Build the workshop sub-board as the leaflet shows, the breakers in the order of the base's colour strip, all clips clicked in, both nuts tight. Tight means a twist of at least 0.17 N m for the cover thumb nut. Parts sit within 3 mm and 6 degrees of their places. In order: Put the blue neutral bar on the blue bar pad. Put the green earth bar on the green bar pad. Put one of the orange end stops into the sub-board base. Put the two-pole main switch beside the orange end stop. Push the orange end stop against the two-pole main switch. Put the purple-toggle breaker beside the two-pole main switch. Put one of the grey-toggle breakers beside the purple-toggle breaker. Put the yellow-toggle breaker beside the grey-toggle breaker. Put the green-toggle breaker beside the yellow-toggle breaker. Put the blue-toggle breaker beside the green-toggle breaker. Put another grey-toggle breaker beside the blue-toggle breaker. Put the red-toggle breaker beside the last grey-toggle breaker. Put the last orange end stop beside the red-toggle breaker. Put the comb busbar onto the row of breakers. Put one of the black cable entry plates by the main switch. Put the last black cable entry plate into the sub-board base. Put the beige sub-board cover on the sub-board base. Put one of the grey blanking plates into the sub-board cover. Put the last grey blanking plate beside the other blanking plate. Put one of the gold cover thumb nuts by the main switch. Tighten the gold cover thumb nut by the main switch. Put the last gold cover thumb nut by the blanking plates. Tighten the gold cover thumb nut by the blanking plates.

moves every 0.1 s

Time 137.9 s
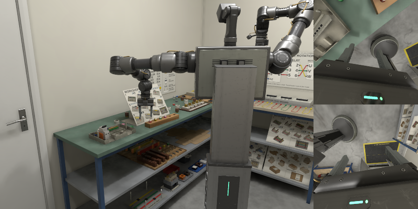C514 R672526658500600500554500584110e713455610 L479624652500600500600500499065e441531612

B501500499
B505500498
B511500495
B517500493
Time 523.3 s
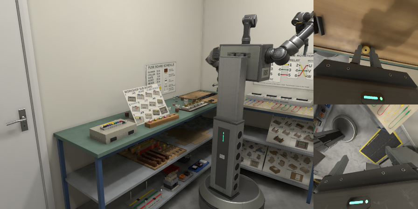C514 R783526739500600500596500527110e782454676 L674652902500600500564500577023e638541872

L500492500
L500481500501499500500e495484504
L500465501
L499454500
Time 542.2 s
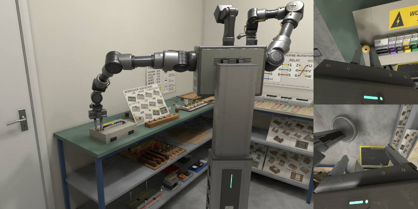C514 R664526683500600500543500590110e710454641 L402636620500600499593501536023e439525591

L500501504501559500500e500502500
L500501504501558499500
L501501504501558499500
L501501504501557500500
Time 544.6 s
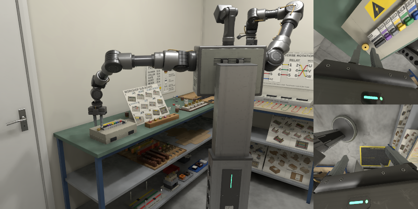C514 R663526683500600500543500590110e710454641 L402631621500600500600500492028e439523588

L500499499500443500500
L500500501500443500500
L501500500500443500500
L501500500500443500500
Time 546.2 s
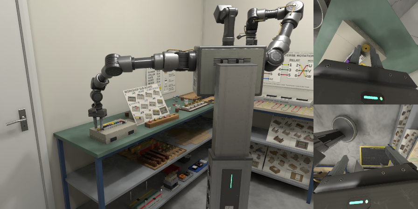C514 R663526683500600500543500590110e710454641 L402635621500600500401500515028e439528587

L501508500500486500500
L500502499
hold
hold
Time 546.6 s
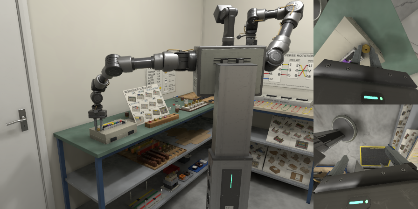C514 R663526683500600500543500590110e710454641 L402637621500600500400500508023e439528589

hold
L501500499500506500500
L501500499500518500500
L501500499500533500500
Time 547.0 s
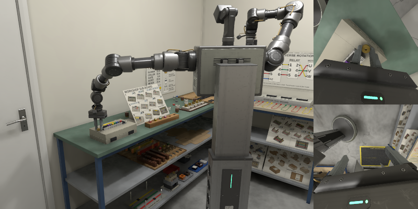C514 R663526683500600500543500590110e710454641 L402637621500600500402500517023e439528589

L501500499500546500500
L500500500500553500500
L500500500500556500500
L499500500500557500500
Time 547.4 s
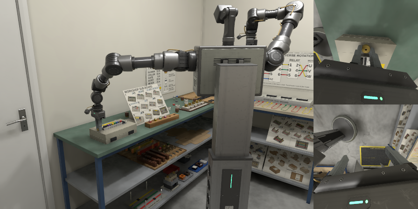C514 R664526683500600500543500590110e710454641 L403637621500600500441500581023e439527590

L499500500500557500500
L499500500500557500500
L499500501500556500500
L498500501500557500500
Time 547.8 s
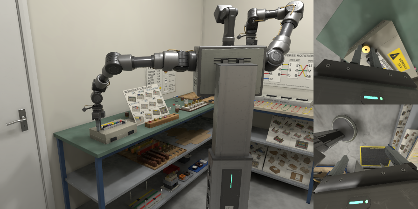C514 R663526683500600500543500590110e710454641 L403637621501600500515500599023e439526591

L498500502500558500500e500502501
L498500502500557501500
L499500503501557501500
L499500503501557500500
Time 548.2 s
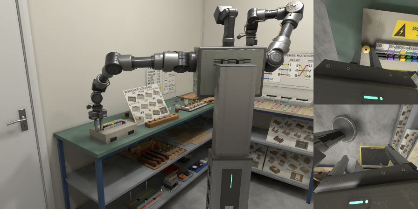C514 R663526683500600500543500590110e710455640 L402637620500600499580500560023e439526591

L499500503501557500500
L500500504501557500500
L500500504501557500500
L501500504501557500500
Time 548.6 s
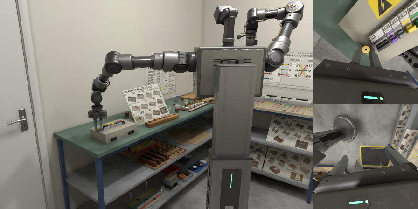C514 R663526683500600500543500590110e710455640 L402637620500600499600500497023e439525591

L501500504501557500500
L501500504501552499500
L502500504501542499500
L502500504501529499500
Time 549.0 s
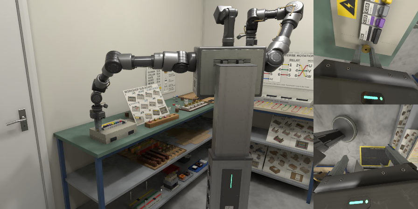C514 R663526683500600500543500590110e710455640 L402637620499600500572500430023e439524592

Re500499500 Le500503498
L503500504501505499500
hold
hold
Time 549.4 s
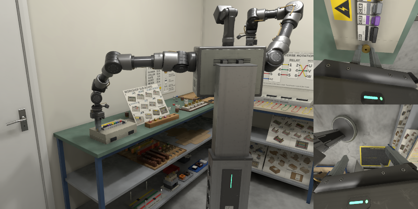C514 R663526683500600500543500590110e710455640 L401637620499600500566500424023e439524591

L503500503500499499510
L503500503500499499505
hold
hold
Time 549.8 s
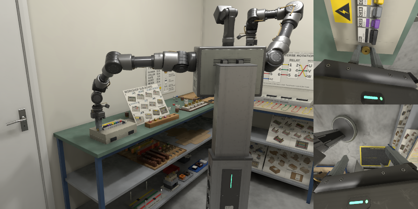C514 R663526683500600500543500590110e710455640 L402637621500600500566500425028e439525592

L500498500501498500500
L500496500501488500500
L500492499500475500500
L500487500500461500500
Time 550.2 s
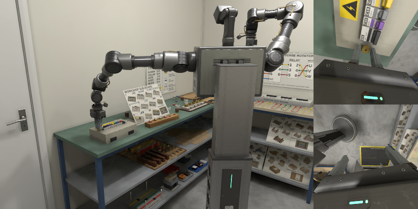C514 R663526683500600500543500590110e710455640 L402635621500600500581500441028e439524591

L500484501500451500500
L500487501500444500500
L500494500500443500500
L500499499500443500500e500505497
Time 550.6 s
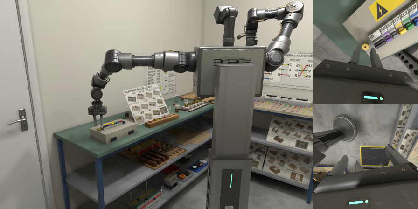C514 R664526683500600500543500590110e710455640 L402631621500600500599500511028e439522588

L500500500500444500500
L500500501500443500500
L501500499499443500500
L501500500500443500500
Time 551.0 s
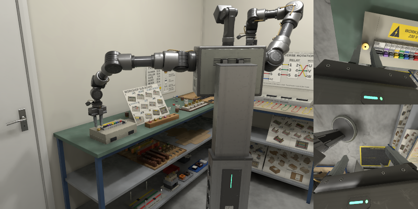C514 R663526683500600500543500590110e710454640 L402631621500600499563500578028e439524587

L501499500500444500500
Re500499500 L500500500500444500500e500506497
L500500500500443500500
L500500500500443500500
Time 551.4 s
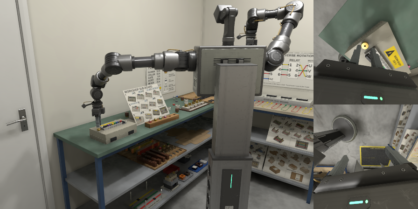C514 R663526683500600500543500590110e710454640 L402631621500600500491500600028e439526586

L500500499500443500500
L500499500500443500500
L500500500500443500500
L500503499500443500500e499507499
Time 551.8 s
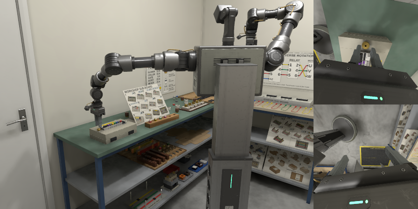C514 R663526683500600500543500590110e710454640 L402631621500600500424500565028e439526586

L500508500500445500500
L500513501500453500500
L500516500500464500472
L500512500500479500500
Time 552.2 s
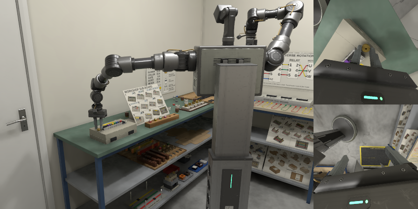C514 R663526683500600500543500590110e710454640 L402635621500600500401500516025e439529587

L501505500500491500500
hold
L501503500500502499500
L501504499500513499500e499494505
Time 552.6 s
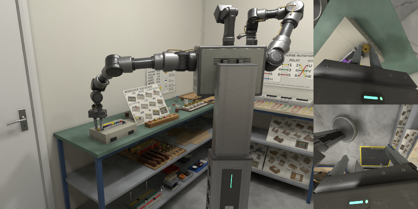C514 R664526683500600500543500590110e710454640 L402636621500600500400500509023e439529588

L501504499500525500500e499494505
L501504499499540500500e500496505
L501504500499551500500
L500504500500557499500
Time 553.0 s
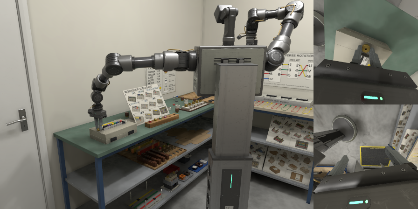C514 R664526683500600500543500590110e710454640 L402636621500600500420500560023e439527589

L500504500500559499500
L500504500500559500500
L499504500500558500500
L499504501500558500500
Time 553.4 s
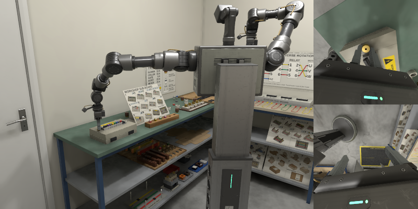C514 R664526683500600500543500590110e710454640 L403636621500600500475500597023e439526590

L499504501500558500500
L499504502500559500500
L499504502500560500500
L499504502500559500500e500503502
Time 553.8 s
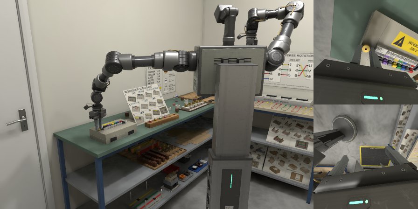C514 R664526683500600500543500590110e710454640 L402636620500600500550500587023e439525591

L499504503500558500500
L499504503500558500500
L500503503500558500500
L500503503500559500500
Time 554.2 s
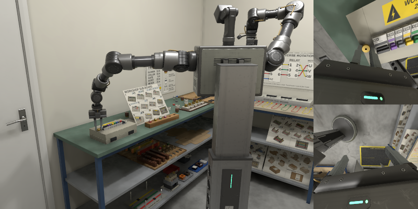C514 R664526683500600500543500590110e710454640 L402636620500600499598500518023e439525591

L500503504501559500500
L501503504501559500500
L501503504501557500500
L502503504500549500500
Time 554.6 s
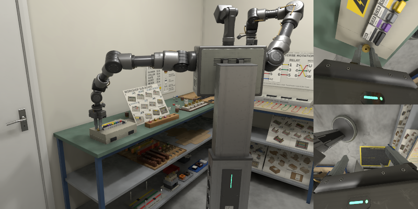C514 R663526683500600500543500590110e710454640 L402636620499600500584500446023e439524592

L502503504501539499500
L502503503501523499500
hold
hold
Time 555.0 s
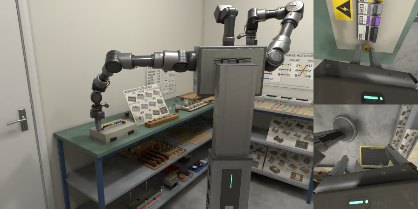C514 R664526683500600500543500590110e710454640 L402636620499600500567500426023e439523592

hold
L503503503500501499510
L503503503500501499505
hold
L500501501
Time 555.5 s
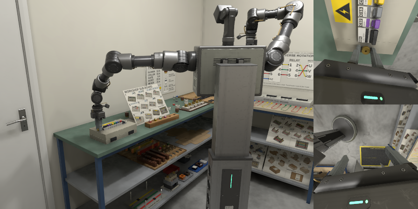C514 R663526683500600500543500590110e710454640 L402637621500600500566500425028e439524593

hold
hold
L500497499500494500500
Re500499500 L500494500500483500500e500499493
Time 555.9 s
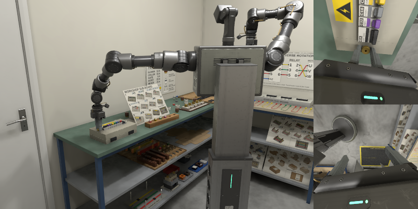C514 R663526683500600500543500590110e710454640 L402636621500600500570500429028e439524593

L500489500500468501500
L500485501500455500500
L500486499500447500500
L501491500500444500500
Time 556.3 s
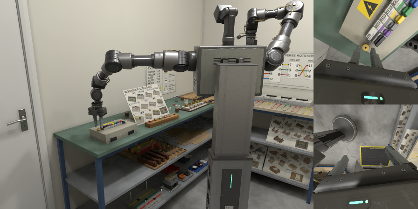C514 R663526683500600500543500590110e710454640 L402631621500600500598500482028e439523589

L501496499500443500500
L500499500500443500500
L499500500500443500500e500505497
L500501500500443500500
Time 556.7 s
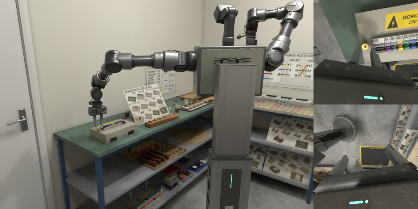C514 R663526683500600500543500590110e710454640 L402631621500600500588500548028e439523588

L500500500500444500500
L501499500500444500500
L500500500500443500500
L501500500500442500500
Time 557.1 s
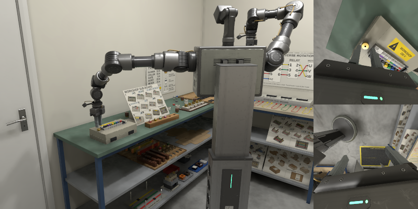C514 R663526683500600500543500590110e710454640 L402631621500600500520500598028e439524587

L500500500500443500500e500506498
L500500500500443500500
L500500500500443500500
L500500499499443500500
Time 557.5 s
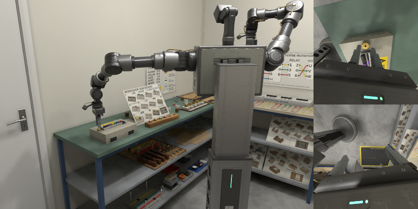C514 R663526683500600500543500590110e710454640 L402631621500600500446500584028e439526586

L500501500500443500500
L500505500500443500500
L500511500500448500500e501508503
L500516500500457500500e499506508
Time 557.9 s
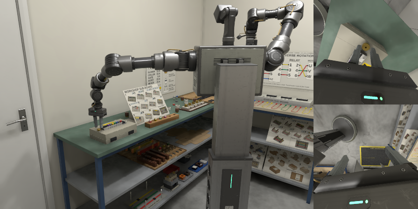C514 R663526683500600500543500590110e710454640 L402634621500600500403500526028e439527587

L500515501500472500472e499504510
L501508499500486500500e498500506
L501502500
hold
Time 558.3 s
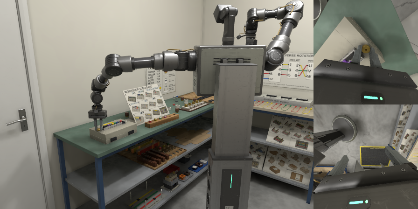C514 R663526683500600500543500590110e710454640 L402637621500600500400500507023e439528589

hold
hold
L501500500500507500500
L501500500500518500500
L501500500500533500500
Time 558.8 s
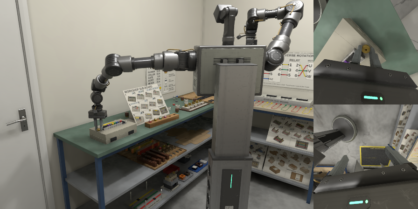C514 R663526683500600500543500590110e710454640 L402637621500600500401500517023e439528589

L501500500500546500500
L500500500500554500500
L500500500500556500500
L500500500500557500500
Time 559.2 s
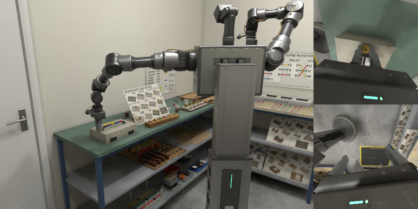C514 R663526683500600500543500590110e710454640 L402637621500600500434500575023e439527590

L499500500500557500500
L499500501500557500500
L499500501500556500500e500501501
L499500501500557500500
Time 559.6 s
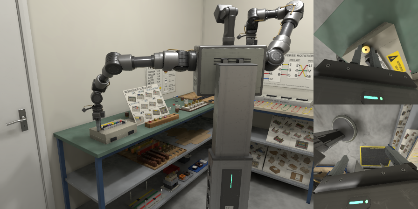C514 R663526683500600500543500590110e710454640 L403637621501600500505500600023e439526591

L499500502500557500500
L499500502500558501500
L499500502500557501500
L499500503500558500500
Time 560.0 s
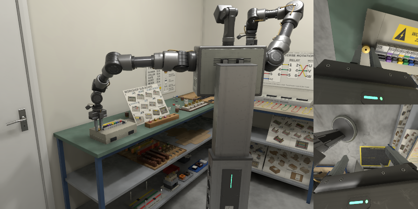C514 R663526683500600500543500590110e710454640 L402637620500600499574500568023e439525591

L500500503500557500500
L500500503501557500500
L500500503501556500500
L501500503501556500500
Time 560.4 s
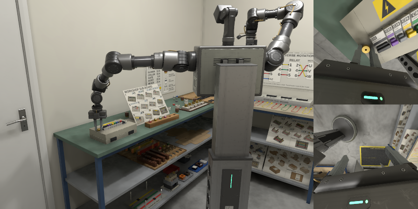C514 R663526683500600500543500590110e710454640 L402637620500600499600500497023e439525592

L501500504501557500500e500501499
L501500504501553499500e500502500
L502500503501543499500e500501500
L502500503501529499500
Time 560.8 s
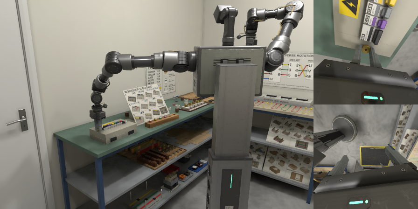C514 R663526683500600500543500590110e710454640 L402637620499600500575500434023e439525592

hold
hold
hold
L502500503500500500510
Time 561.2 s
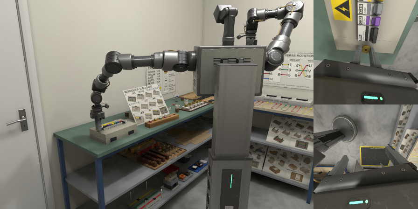C514 R663526683500600500543500590110e710454640 L402637620499600500566500425023e439524592

L502500503500500500505
hold
L502500503501500499500
L501498500500498499500
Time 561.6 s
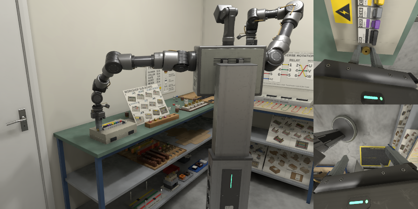C514 R664526683500600500543500590110e710454640 L402637622500600500566500425028e439525592

L500495499500488500500
L499492499500475500500
L499487500500460500500
L500485500500450500500
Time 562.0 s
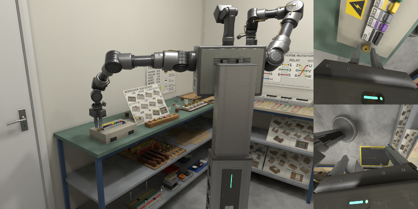C514 R663526683500600500543500590110e710454640 L402633621500600500590500456028e439523591

L501488500500444500500
Re500500500 L501494500500444500500e501502493
L500498499500444500500e500504495
L500499500500443500500
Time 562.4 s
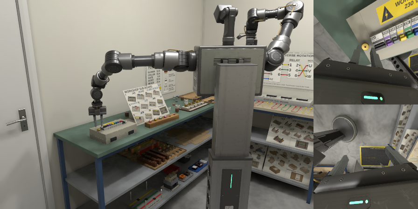C514 R663526683500600500543500590110e710454640 L402631621500600500598500520028e439523588

L500500500500443500500
L500500500500443500500
L500500500500444500500
L501500500499443500500e500506498
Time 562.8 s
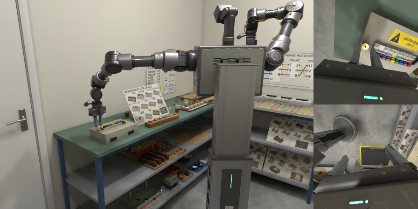C514 R663526683500600500543500590110e710454640 L402631621500600500547500588028e439524587

Re501501501 L501500500500443500500
L500500500500443500500e501506497
L500499500500443500500
L500500501500443500500
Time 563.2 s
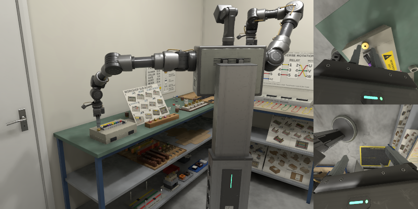C514 R663526683500600500543500590110e710454641 L402631621500600500472500596028e439526586

L500499499499443500500
L500500499500443500500
L500504500500443500500
L500508500500445500500
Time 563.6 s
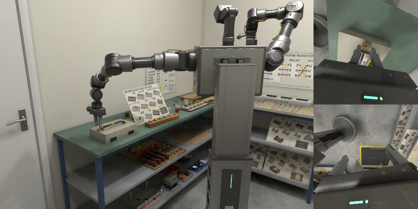C514 R663526683500600500543500590110e710454640 L402632621500600500413500549028e439527586

L500513501500453500500
L501516500500464500472
L500512500500479500500
L500505500
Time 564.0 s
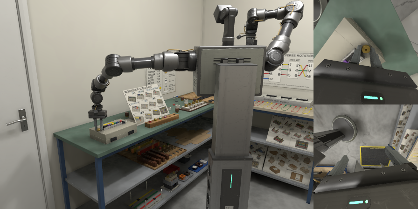C514 R663526683500600500543500590110e710454640 L402637621500600500400500510026e439528589

hold
L501500500500502500500
L501500500500512500500
L501501500500525500500
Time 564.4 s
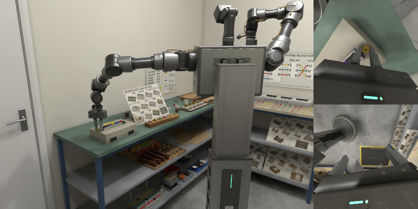C514 R663526683500600500543500590110e710454641 L402637621500600500402500518023e439528589

L501501500500540500500
L501501500500550500500
L500501500500555500500
L500501500500557500500
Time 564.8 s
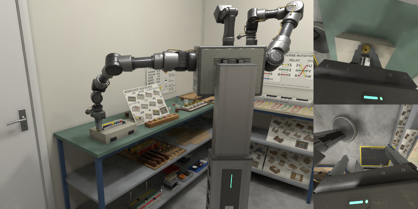C514 R663526683500600500543500590110e710454641 L402637621500600500433500574023e439527590

L500501500500558500500
L500501501500558500500
L499501501500557500500
L499501501500557500500
